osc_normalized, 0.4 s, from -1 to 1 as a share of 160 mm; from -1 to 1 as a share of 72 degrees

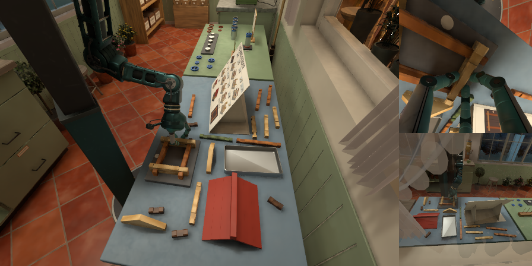R 157 -150 61, 10 7 -99, 72 68 12, 21, tips 0 -22 153, 14 8 152, -16 9 152. Base. Camera -83 -674 666, 39 58 -71, 82 -58 -3

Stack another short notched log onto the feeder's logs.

[0.002, 0.008, -0.013, 0.000, -0.001, 0.011, 0.92, 0.000, 0.000, 0.000, 0.000, 0.000, 0.003, 0.000, 0.000, 0.000, 0.000, 0.000, 0.000]
